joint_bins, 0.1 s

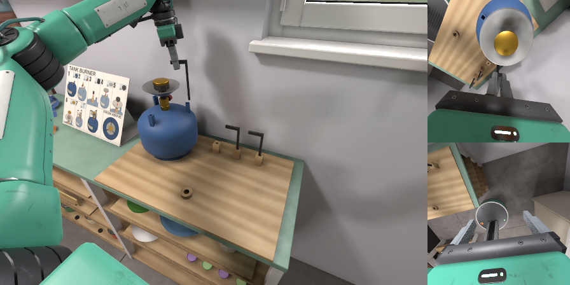R joints 145 41 -114 101 -48 98 -126, 488 -208 435, 0 0 -100, 0 -100 0, 110. L joints 121 52 -105 63 -72 101 -42, 672 481 362, 9 -12 -99, 81 59 0, 8. Torso joints 566. Base. Head 29 38. Camera 131 42 569, 69 38 -62, 48 -88 0

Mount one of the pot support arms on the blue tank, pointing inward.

128 128 128 128 128 128 128 255 128 129 126 128 129 127 127 1 128 128 128 128 128 128
